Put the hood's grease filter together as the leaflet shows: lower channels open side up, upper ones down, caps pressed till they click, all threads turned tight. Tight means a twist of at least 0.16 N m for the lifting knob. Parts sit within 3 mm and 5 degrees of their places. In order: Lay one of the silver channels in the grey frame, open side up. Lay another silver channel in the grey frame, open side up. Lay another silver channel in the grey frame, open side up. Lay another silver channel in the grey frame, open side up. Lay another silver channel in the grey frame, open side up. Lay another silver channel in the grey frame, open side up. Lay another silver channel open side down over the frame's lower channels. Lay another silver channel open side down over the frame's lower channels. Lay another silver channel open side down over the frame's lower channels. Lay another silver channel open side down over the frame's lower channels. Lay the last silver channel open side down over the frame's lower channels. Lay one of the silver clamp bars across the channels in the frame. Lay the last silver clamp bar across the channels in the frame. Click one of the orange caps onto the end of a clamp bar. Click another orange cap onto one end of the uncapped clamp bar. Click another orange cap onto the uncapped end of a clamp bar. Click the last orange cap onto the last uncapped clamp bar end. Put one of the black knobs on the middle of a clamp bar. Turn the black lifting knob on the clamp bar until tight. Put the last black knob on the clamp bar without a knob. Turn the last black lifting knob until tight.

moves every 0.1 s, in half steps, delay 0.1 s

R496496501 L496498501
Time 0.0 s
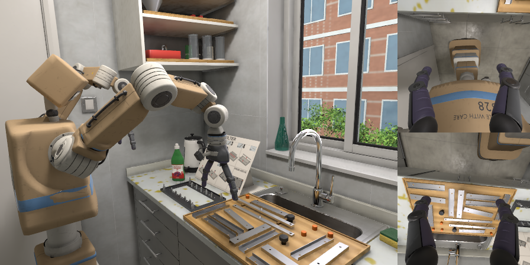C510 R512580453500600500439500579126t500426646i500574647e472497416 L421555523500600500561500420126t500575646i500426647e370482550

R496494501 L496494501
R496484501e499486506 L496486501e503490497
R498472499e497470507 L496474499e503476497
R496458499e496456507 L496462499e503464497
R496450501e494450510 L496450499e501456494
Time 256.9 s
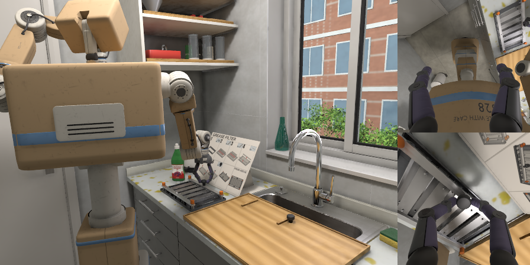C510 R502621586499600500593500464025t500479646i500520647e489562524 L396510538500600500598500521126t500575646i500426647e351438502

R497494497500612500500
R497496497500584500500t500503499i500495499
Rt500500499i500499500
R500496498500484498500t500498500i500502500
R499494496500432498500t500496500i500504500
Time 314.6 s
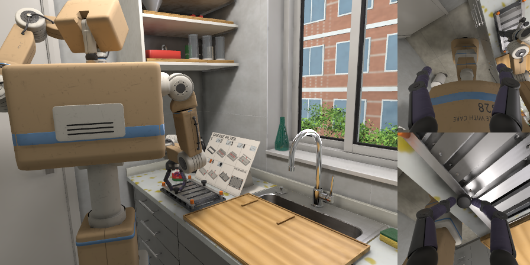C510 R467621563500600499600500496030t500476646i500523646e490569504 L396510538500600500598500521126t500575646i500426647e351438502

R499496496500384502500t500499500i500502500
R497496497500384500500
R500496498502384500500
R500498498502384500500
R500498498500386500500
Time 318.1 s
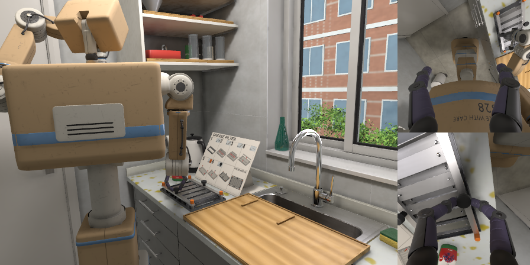C510 R467621563501600500401501486022t500480645i500519646e477571496 L396510538500600500598500521126t500575646i500426647e351438502

R500496498500614500500
R499496496500614500500
R499496496500612500500
R498498499500614500500
R498498499500614500500
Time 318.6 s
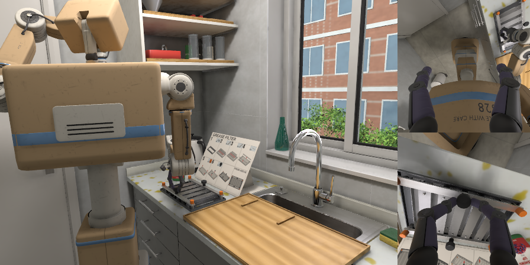C510 R467621563501600500435501576022t500480645i500519645e481571497 L396510538500600500598500521126t500575646i500426647e351438502

R498496499502614500500
R497496497500614500500
R497496497500610500500
R497496497500614500500
R497496497500612500500
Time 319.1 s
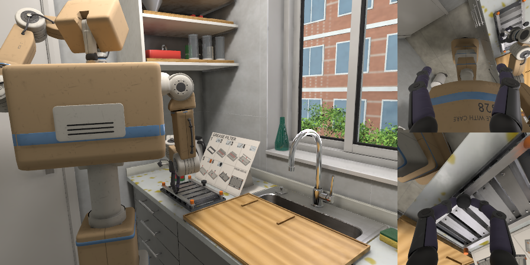C510 R467621563500600499530501595022t500480645i500519645e485570499 L396510538500600500598500521126t500575646i500426647e351438502

R497496497500614500500
R498496499500596500500
R498496499500562500500
R498496499500538500500
R498496499500528500500
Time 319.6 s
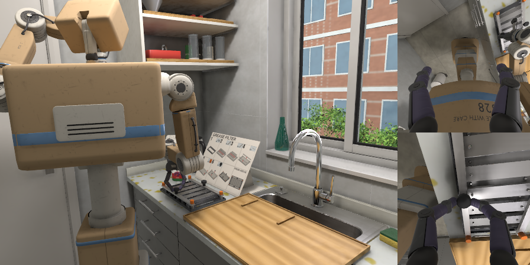C510 R467621563500600500592500540022t500480645i500519645e488570502 L396510538500600500598500521126t500575646i500426647e351438502

R500496498500526500500
R499496496500526500500
R497496497500526500500
R498496499500526500500
R500496498500526500500
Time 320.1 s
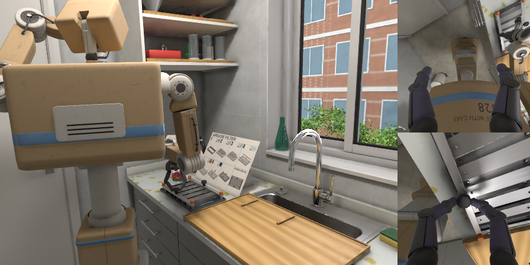C510 R467621563500600500599500517022t500480645i500519645e489569503 L396510538500600500598500521126t500575646i500426647e351438502

R500496498500526500500
R498496499500526500500
R498496499500526500500
R499496496500526500500
R499496496500528500500
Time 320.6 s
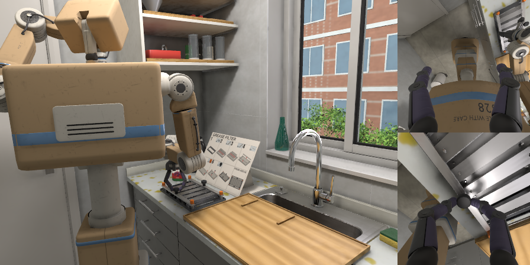C510 R467621563499600500600501494022t500480645i500519645e490569504 L396510538500600500598500521126t500575646i500426647e351438502

R498496499500528500500
R498496499500528500500
R497496497500522500500
R497496497500516500500
R499496496500512500500
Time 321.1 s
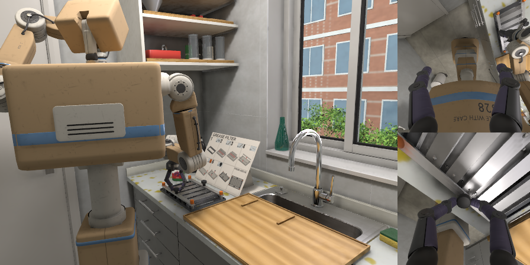C510 R467621563499600500596500472022t500480645i500519645e490569505 L396510538500600500598500521126t500575646i500426647e351438502

R500496498500496500500
hold
hold
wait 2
R498496499t500512496i500483494
R498496500500496500500t500502499i500497499
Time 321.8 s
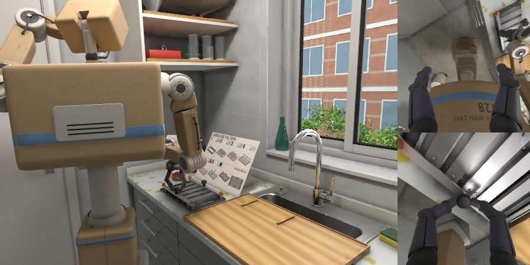C510 R467621563499600499596500472022t500480645i500519645e490569505 L396510538500600500598500521126t500575646i500426647e351438502

R498492500500470500500t500498500i500502500
R498488499500440500500t500496500i500503500
R498484499502424500500i500502500
R500484498500420500500
R499484496500420500500i500501500
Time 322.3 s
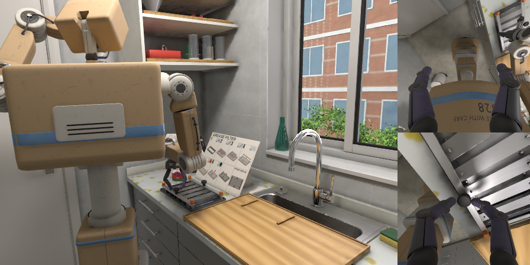C510 R467619563500600500599500513030t500476645i500523646e490569504 L396510538500600500598500521126t500575646i500426647e351438502

R497486497500422500500t500499500i500502500
R500486498500420500500t500498500
R500486498500422500500t500498501i500502501
R500484498500420502500
R497484497500422500500
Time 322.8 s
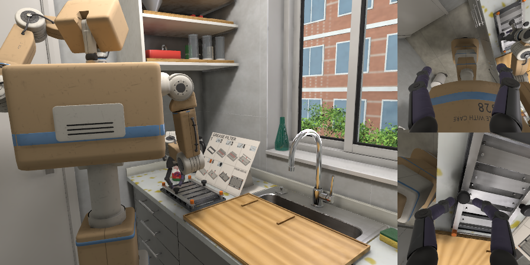C510 R467616563500600499567500574034t500474646i500525646e489570502 L396510538500600500598500521126t500575646i500426647e351438502

R498484499500422500500
R500484498500426500500
R500476498500452500500
R497464497502482500500t500495500i500505500
R499450496511498502500t500493500i500507500
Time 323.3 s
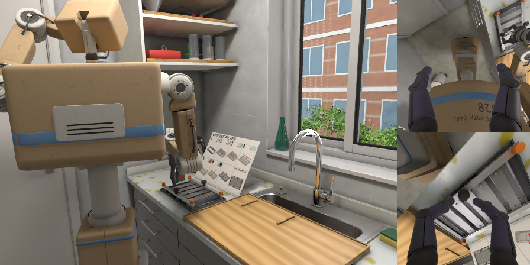C510 R467612563500600500516500599035t500474646i500526647e487570501 L396510538500600500598500521126t500575646i500426647e351438502

R499442496522500505500
R501440494528500506500
R501444494532502507500
R499444494532502507500
R499446494532500507500
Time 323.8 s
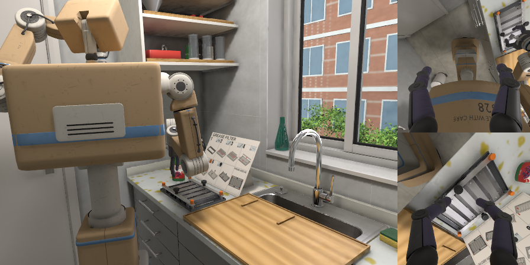C510 R467598563496598522517479596049t500467646i500532647e493570496 L396510538500600500598500521126t500575646i500426647e351438502

R499452496526500504500
R499464496517500504500e524496490
R497478497509500502500e514496499
R497490497
R498496499
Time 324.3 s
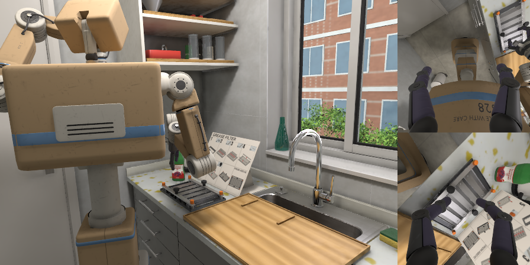C510 R467589563493592537518464592049t500467646i500533647e499569491 L396510538500600500598500521126t500575646i500426647e351438502

hold
hold
hold
hold
hold
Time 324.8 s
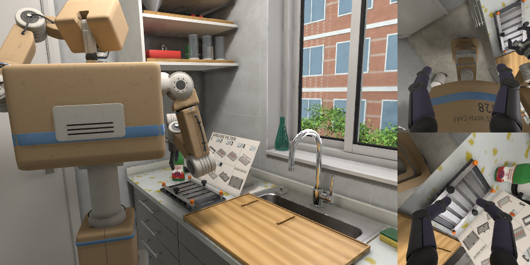C510 R467589563493593537518465592049t500467646i500533647e499569491 L396510538500600500598500521126t500575646i500426647e351438502

hold
hold
hold
hold
hold
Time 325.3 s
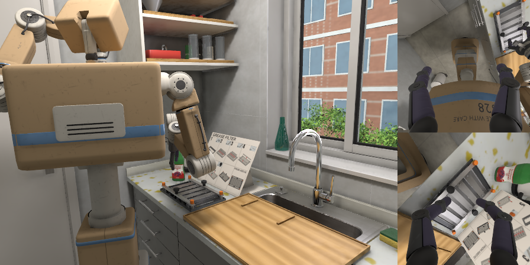C510 R467589563493593537518465592049t500467646i500533647e499569491 L396510538500600500598500521126t500575646i500426647e351438502

done
